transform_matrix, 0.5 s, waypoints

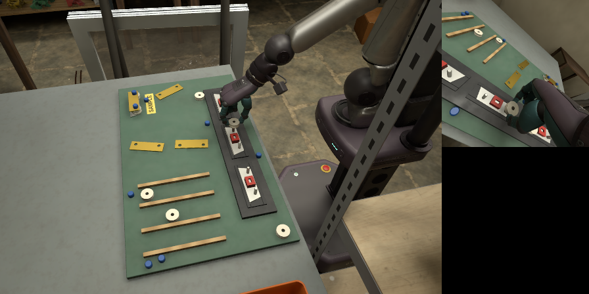R 458 4 72, 0 0 -100, 100 0 0, 15, tips 15 26 124, 16 67 125, 7 45 63, -10 42 56, -22 41 51. Base. Camera 655 669 737, -15 -65 -75, -97 23 1
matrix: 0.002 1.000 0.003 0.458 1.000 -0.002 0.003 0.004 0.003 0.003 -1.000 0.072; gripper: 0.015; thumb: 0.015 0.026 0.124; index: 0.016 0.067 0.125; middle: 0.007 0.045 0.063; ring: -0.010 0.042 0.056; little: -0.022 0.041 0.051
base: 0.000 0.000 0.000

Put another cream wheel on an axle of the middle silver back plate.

matrix: 0.002 1.000 0.002 0.458 1.000 -0.002 0.002 0.003 0.002 0.002 -1.000 0.064; gripper: 0.000; thumb: 0.016 0.037 0.121; index: 0.017 0.058 0.123; ring: -0.011 0.042 0.057; little: -0.021 0.041 0.052
